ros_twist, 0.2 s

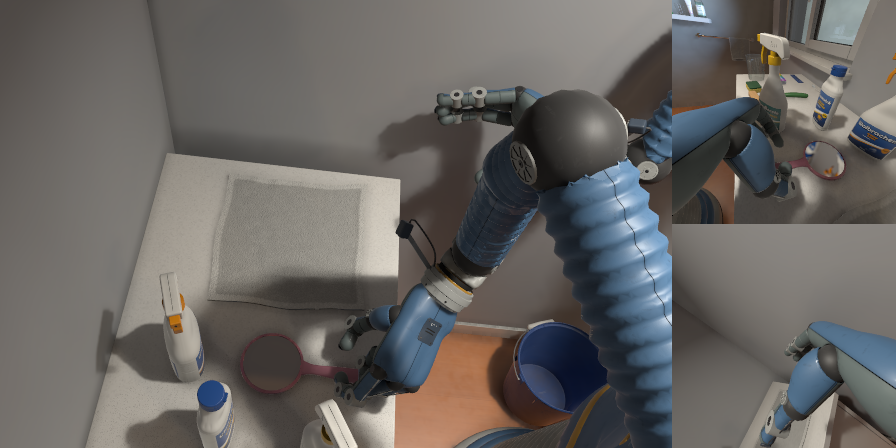R 649 -51 265, 41 89 -21, 90 -43 -4, 154, tips 26 -17 196, 37 167 199, 7 168 200, -22 168 194. L 518 337 53, 44 39 -81, 66 -75 0, 21, tips 30 -42 176, 31 -108 178, 11 -70 120, -18 -65 107. Camera 274 691 1143, 36 -41 -84, -65 -75 9

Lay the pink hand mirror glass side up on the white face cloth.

right_twist: {linear: {x: 0.004, y: 0.004, z: -0.002}, angular: {x: 0.00, y: 0.00, z: 0.00}}
right_gripper: {position: 0.154}
right_thumb: {thumb_x: 0.000, thumb_y: 0.000, thumb_z: 0.000}
right_index: {index_x: 0.000, index_y: 0.000, index_z: 0.000}
right_middle: {middle_x: 0.000, middle_y: 0.000, middle_z: 0.000}
right_ring: {ring_x: 0.000, ring_y: 0.000, ring_z: 0.000}
left_twist: {linear: {x: 0.033, y: 0.044, z: -0.099}, angular: {x: 0.00, y: 0.00, z: 0.00}}
left_gripper: {position: 0.021}
left_thumb: {thumb_x: 0.000, thumb_y: 0.000, thumb_z: 0.000}
left_index: {index_x: 0.000, index_y: 0.000, index_z: 0.000}
left_middle: {middle_x: 0.000, middle_y: 0.000, middle_z: 0.000}
left_ring: {ring_x: 0.000, ring_y: 0.000, ring_z: 0.000}
